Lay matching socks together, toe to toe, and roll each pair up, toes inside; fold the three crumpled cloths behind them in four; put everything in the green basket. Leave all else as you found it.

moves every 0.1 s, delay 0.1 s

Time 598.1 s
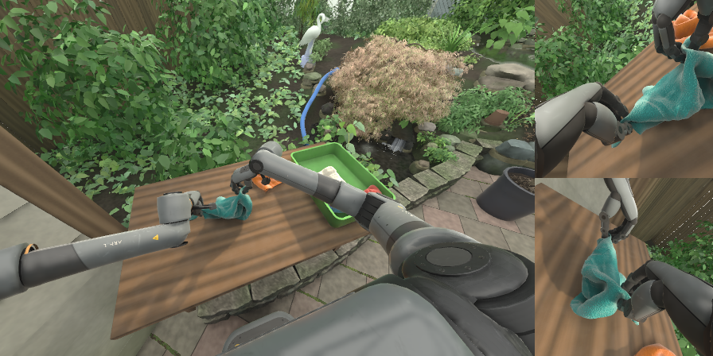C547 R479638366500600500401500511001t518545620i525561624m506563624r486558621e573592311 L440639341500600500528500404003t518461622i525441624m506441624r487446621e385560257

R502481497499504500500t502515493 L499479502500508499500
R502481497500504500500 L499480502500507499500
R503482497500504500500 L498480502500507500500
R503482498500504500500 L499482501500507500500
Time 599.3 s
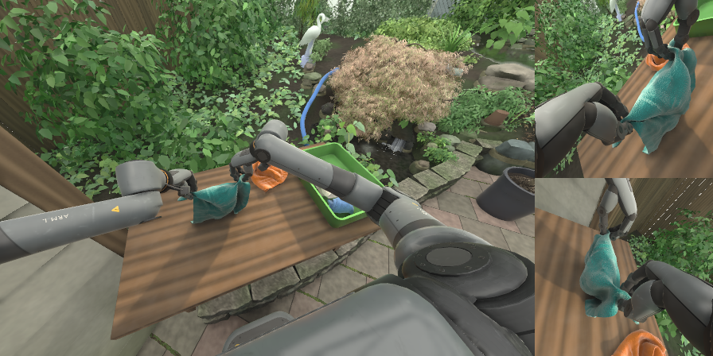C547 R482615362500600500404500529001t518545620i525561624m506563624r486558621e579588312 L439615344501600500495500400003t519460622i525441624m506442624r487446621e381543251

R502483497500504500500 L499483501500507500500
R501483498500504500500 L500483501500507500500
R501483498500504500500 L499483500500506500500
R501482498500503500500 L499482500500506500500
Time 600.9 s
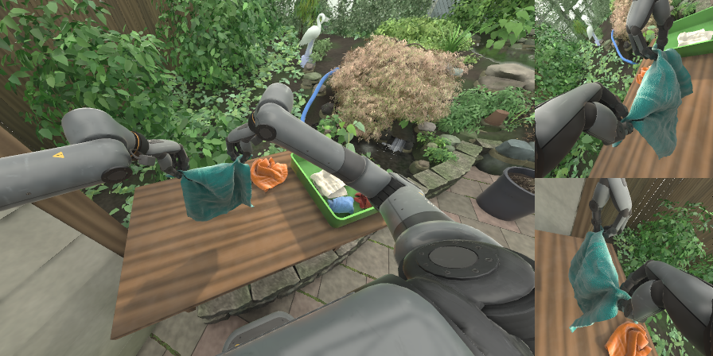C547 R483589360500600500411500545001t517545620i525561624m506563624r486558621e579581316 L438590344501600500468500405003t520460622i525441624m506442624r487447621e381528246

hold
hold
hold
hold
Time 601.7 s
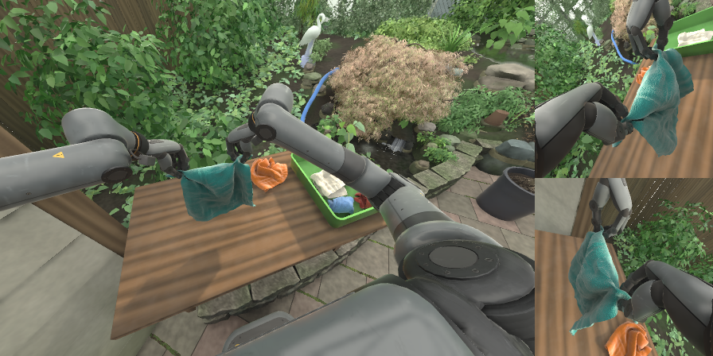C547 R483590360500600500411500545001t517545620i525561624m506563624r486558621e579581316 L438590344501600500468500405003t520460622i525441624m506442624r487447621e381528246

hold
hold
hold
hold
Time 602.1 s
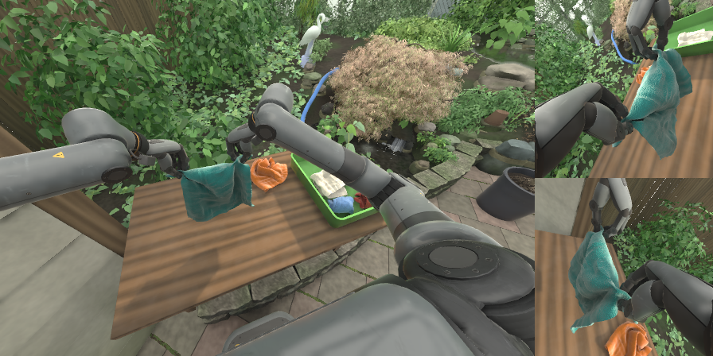C547 R483590360500600500411500545001t517545620i525561624m506563624r486558621e579581316 L438590344501600500468500405003t520460622i525441624m506442624r487447621e381528246

hold
hold
hold
hold
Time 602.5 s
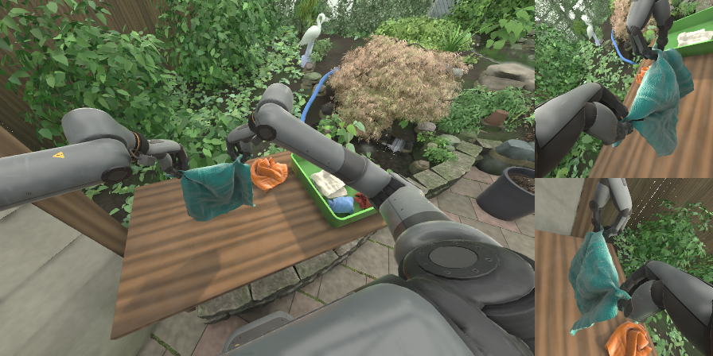C547 R483590360500600500411500545001t517545620i525561624m506563624r486558621e579581316 L438590344501600500468500405003t520460622i525441624m506442624r487447621e381528246

R497501504 L497501503
R494503508 L493503507
R490504511 L489504511
R488504514 L488505513
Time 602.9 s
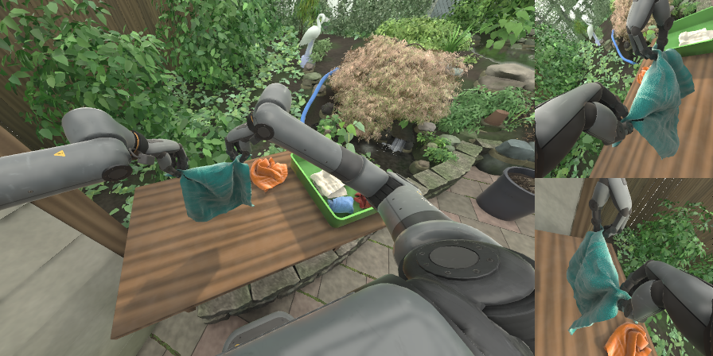C547 R482590361500600500410500545001t517545620i525561624m506563624r486558621e577581317 L437590346500600500468500405003t520460622i525441624m506442624r487447621e381529247

R487505515 L487505515
R487506516500501500500 L486506516
R488507516 L486506516
R488506517 L487506516
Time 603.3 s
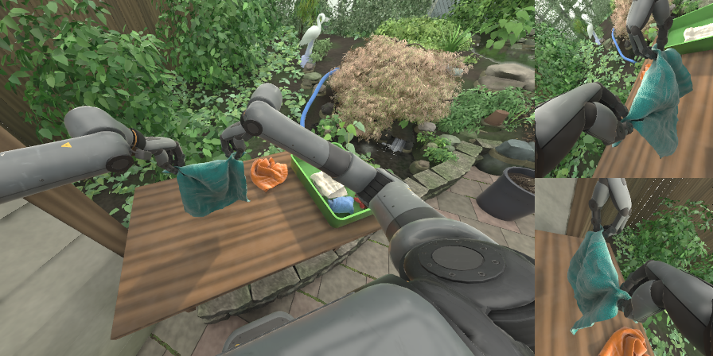C547 R476593368500600500411500545001t517545620i525561624m506563624r486558621e571580320 L431593352501600499468500405003t520460622i525441624m506442624r487447621e382530250

R490507516 L489507516e504502510
R492507516 L491507516
R493507516 L493507516
R494508516 L494508516
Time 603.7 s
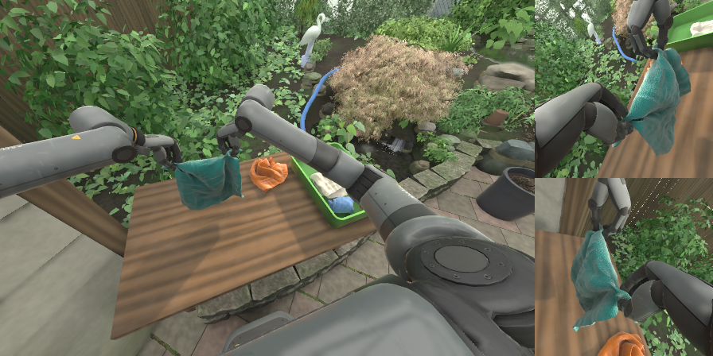C547 R472596375500600500411500545001t517545620i525561624m506563624r486558621e566579322 L426596359501600499468500405003t520460622i525441624m506442624r487447621e384532254

R494509517 L494509516
R494509517 L494510517
R495510516 L494510516
R496510514 L495510514
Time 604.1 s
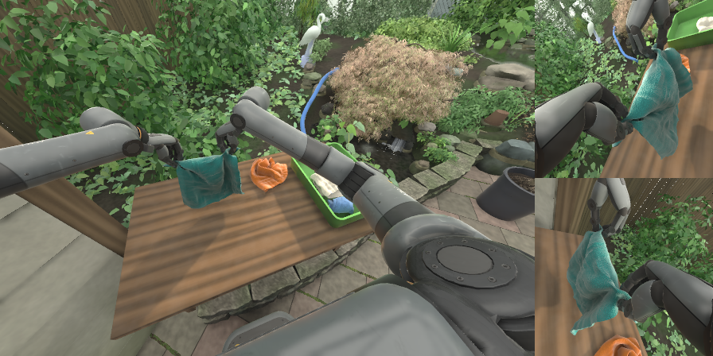C547 R469600382500600500411500545001t517545620i525561624m506563624r486558621e561578323 L424600367501600499468500405003t520460622i525441624m506442624r487447621e386535260

R497510510 L496510510
R498510506 L498510505
R500510499 L500510499
R503509493 L502509493
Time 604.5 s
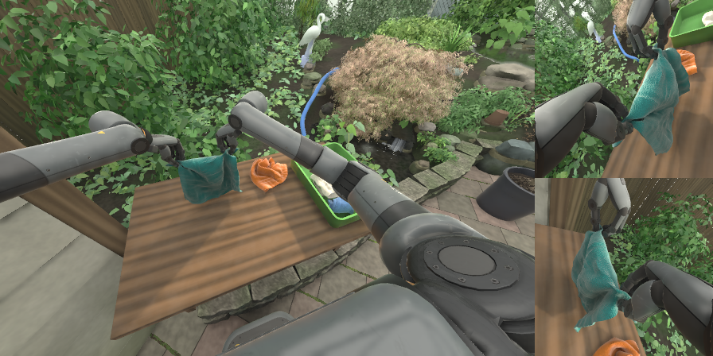C547 R468604387500600500411500545001t517545620i525561624m506563624r486558621e557578323 L422605371501600499468500405003t520460622i525441624m506442624r487447621e388538264

R505509488 L504509488e496498494
R506509484 L506509484
R507510482 L507508482
R507509482 L506509481
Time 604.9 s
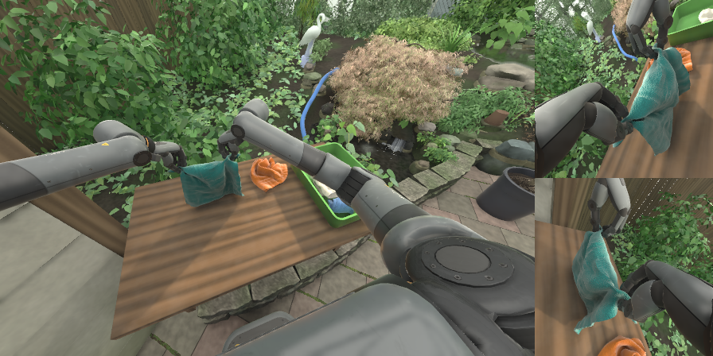C547 R469609382500600500411500545001t517545620i525561624m506563624r486558621e561581321 L423609367500600500468500405003t520460622i525441624m506442624r487447621e387538262

R506508483 L505509483
R505508484 L506508484
R506508484 L506507484
R506507484 L506507484
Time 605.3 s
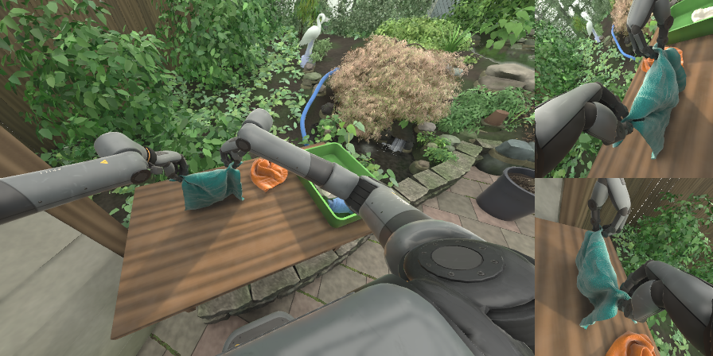C547 R472612375500600500411500545001t517545620i525561624m506563624r486558621e567586318 L426613359500600500468500405003t520460622i525441624m506442624r487447621e384539257

R506506483 L505507483
R506507483 L505507483
R506507483 L505507483
R506507484 L506507484
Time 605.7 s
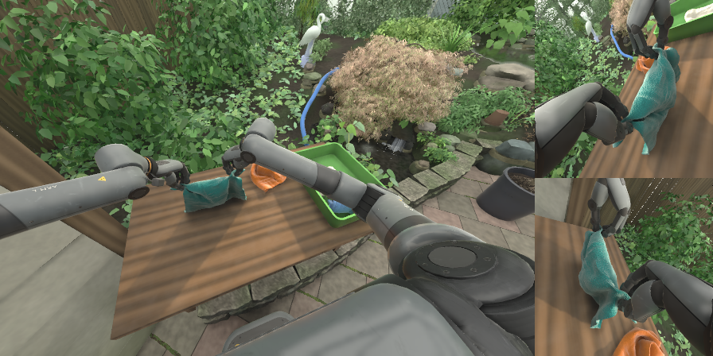C547 R474615368500600500411500545001t517545620i525561624m506563624r486558621e571589314 L428616352500600500468500405003t520460622i525441624m506442624r487447621e382540252

R506508484 L506508484
R506509484 L506508484500500500500
R506509483 L506509483
R506509483 L506510483e498502493
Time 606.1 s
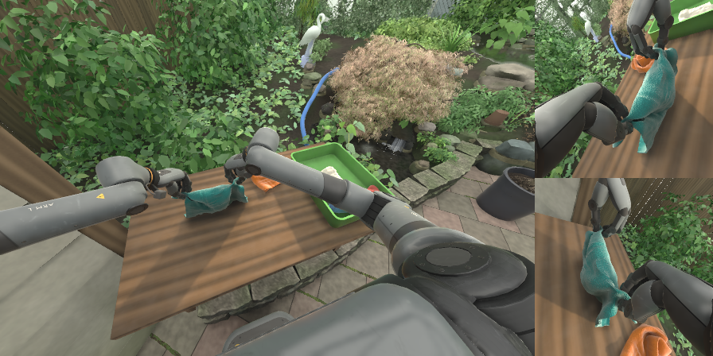C547 R477619361500600500411500545001t517545620i525561624m506563624r486558621e576592310 L431619345501600500468500405003t520460622i525441624m506442624r487447621e380542248

R506511483 L506511483
R506512484 L506511484
R506512484 L505512484
R506512484 L506512484
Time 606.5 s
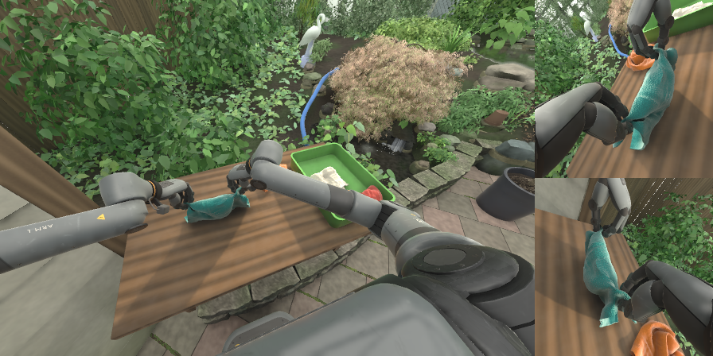C547 R479624354500600500411500545001t517545620i525561624m506563624r486558621e580594305 L434624338500600500468500405003t520460622i525441624m506442624r487447621e378544244

R506513483 L506513483
R506512483 L506513483
R505512484 L505512484
R505512485 L505512485
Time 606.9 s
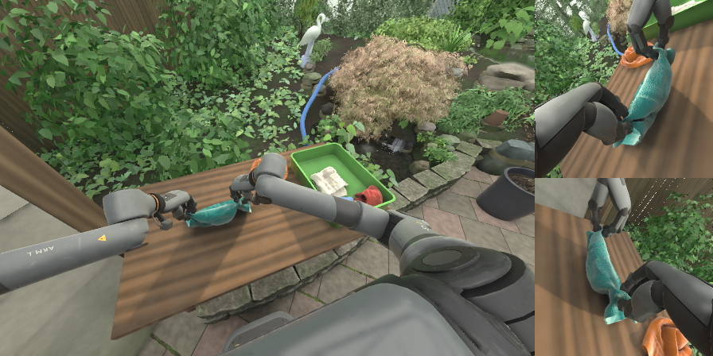C547 R482629346500600500411500545001t517545620i525561624m506563624r486558621e584597300 L436630331501600500468500405003t520460622i525441624m506442624r487447621e377548240

R506512484 L505512484
R506512484 L506512484
R506512484 L506513483
R506513484 L506513483
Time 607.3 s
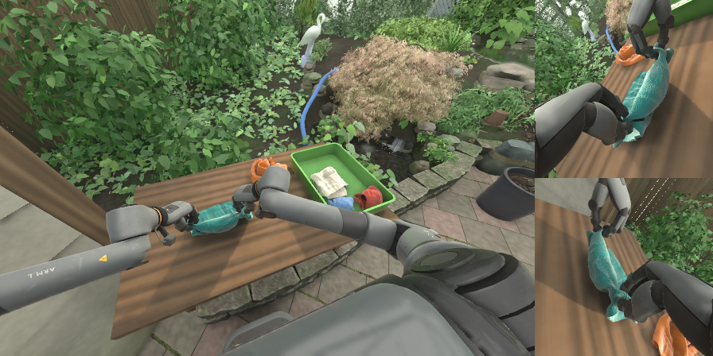C547 R484635339500600500411500545001t517545620i525561624m506563624r486558621e588599295 L439635324501600500468500405003t520460622i525441624m506442624r487447621e377552237

R506513483 L506513483
R506512484 L505513484
R505511486 L505512486
R505511487 L505510487
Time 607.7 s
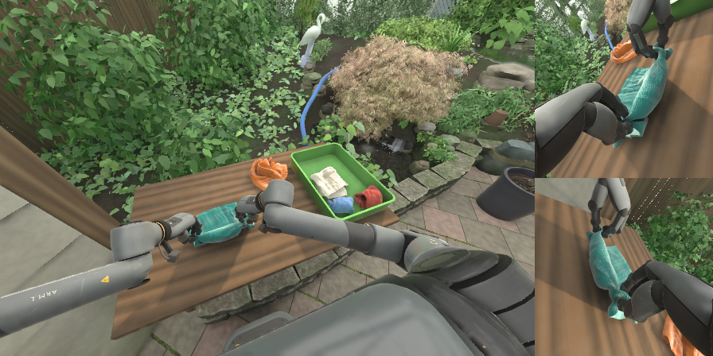C547 R487640332500600500411500545001t517545620i525561624m506563624r486558621e591601289 L441641316501600500468500405003t520460622i525441624m506442624r487447621e377556233

R504509488 L504508489e500503497
R503506491 L503507491
R502504495
hold
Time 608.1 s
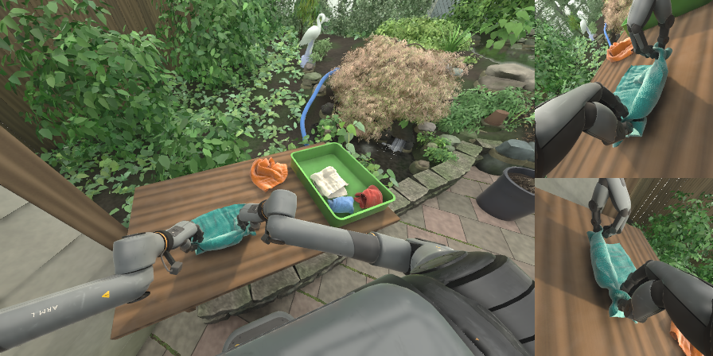C547 R488644327500600500411500545001t517545620i525561624m506563624r486558621e594601285 L443644312501600500468500405003t520460622i525441624m506442624r487447621e376558231

L500500500
hold
R500500501
R499500504 L499500502
R498500507 L497500506
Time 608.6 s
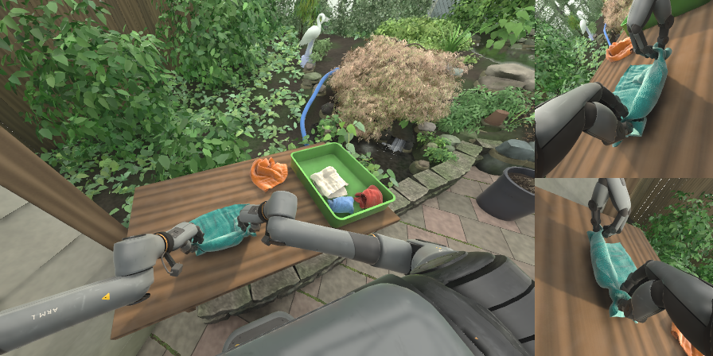C547 R488644327500600500411500545001t517545620i525561624m506563624r486558621e594601284 L443644311501600500468500405003t520460622i525441624m506442624r487447621e376558231

R496500510 L496500509
R495499512 L496500510500501500500
R496500514 L496501511
R496500514 L496501511
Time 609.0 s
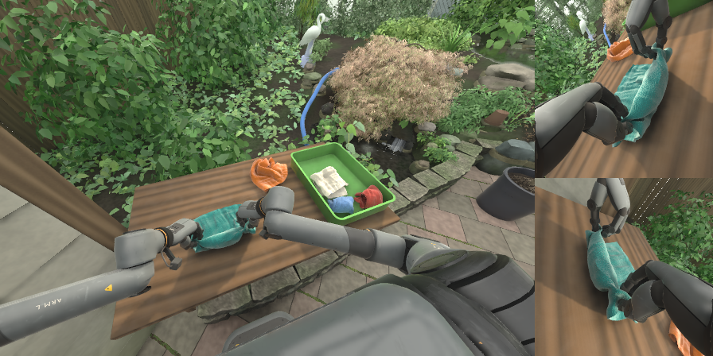C547 R487644332500600500411500545001t517545620i525561624m506563624r486558621e592601287 L441644315501600500467500406003t520460622i525441624m506442624r487447621e377558233

R496500514 L495501512500501500500
R495500514 L495501512
R495501513 L496501511500501500500
R495501512 L496502510
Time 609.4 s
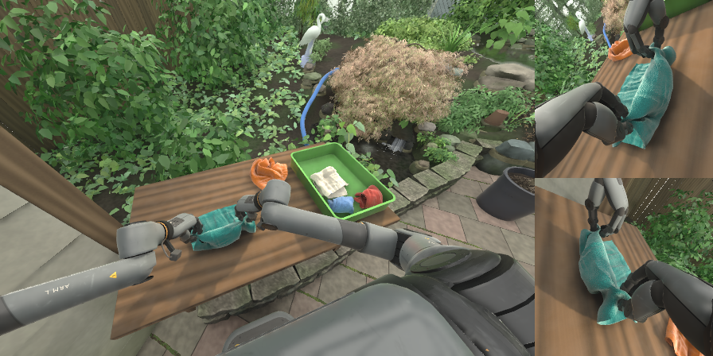C547 R485644338500600500411500545001t517545620i525561624m506563624r486558621e589601291 L440645320501600499466500406003t520460622i525441624m506442624r487447621e377558236

R496502512500499500500 L495503510500501500500
R496503513 L495503511
R496504512 L495503511500501500500
R496504512500499500500 L496504511500502500500
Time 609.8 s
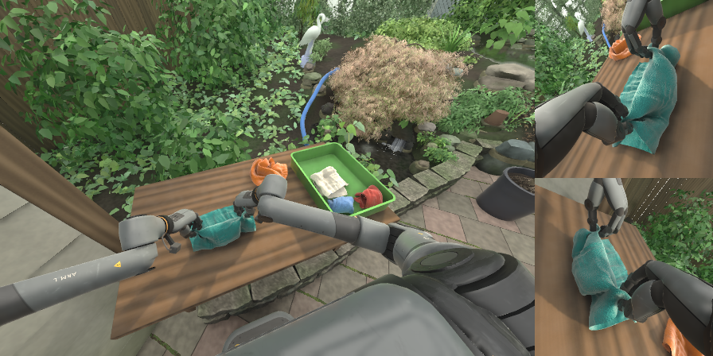C547 R483645343500600500410500544001t517545620i525561624m506563624r486558621e586601294 L438646325501600499465500406003t520460622i525441624m506442624r487447621e378558239

R496504511 L496505510
R496504511 L496504509501501500500
R496505511 L496504509501502500500
R497505510 L496505509
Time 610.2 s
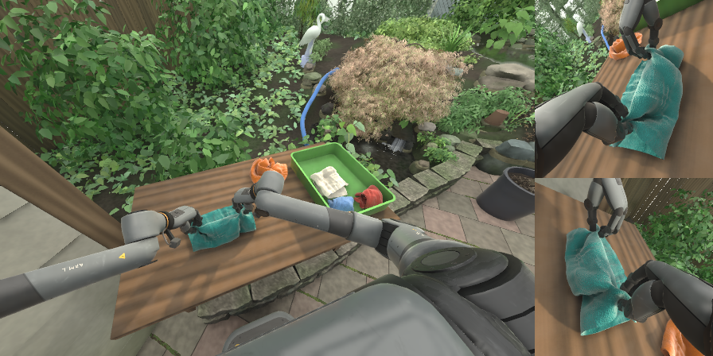C547 R481647348500600500410500543001t517545620i525561624m506563624r486558621e582600297 L436648329501600500463500407003t520460622i525440624m506442624r487447621e379559242

R497505510 L496505508500501500500
R497506509 L496506507500501500500
R497507509 L497506507500502500500
R497507509 L497506507
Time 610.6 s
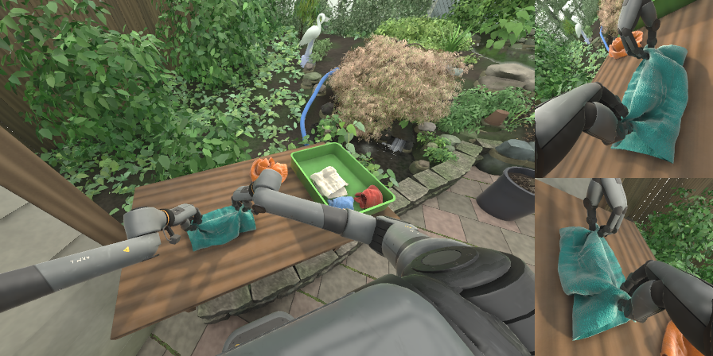C547 R479650352500600500410500543001t517545620i525561624m506563624r486558621e580601299 L434651333501600500461500408002t520460622i525440624m506442624r487447621e380559245

R498507508 L497506508
R498508508 L498507507500501500500
R498508508 L498508506
R498508507 L497509506
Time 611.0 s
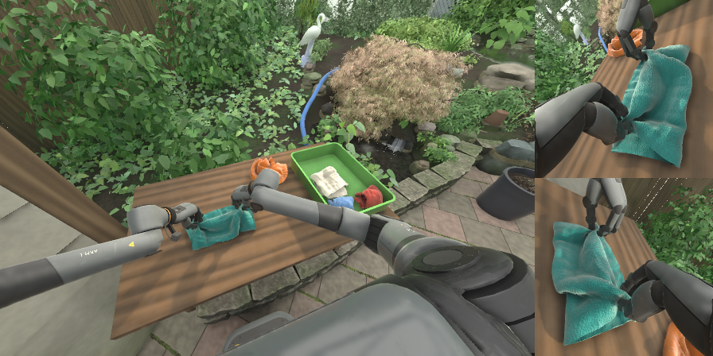C547 R478653356500600500410500543001t517545620i525561624m506563624r486558621e577601300 L433654336501600500460500408002t520460622i525440624m506442624r487447621e381560248

R498508506 L498508504
R498507505 L498507504
R499504503
hold
